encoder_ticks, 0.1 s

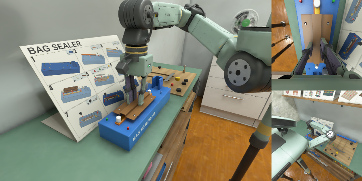R joints 51 109 -73 134 -65 88 -4, 525 115 93, 0 -1 -100, 100 -1 0, 21. Torso joints 608. Base. Camera 323 460 323, 46 -77 -45, -86 -51 0
2627,3293,1214,3570,1312,3055,1999,21,608,0,0,2048

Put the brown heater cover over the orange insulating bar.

2627,3290,1209,3572,1308,3051,2000,0,608,0,0,2048
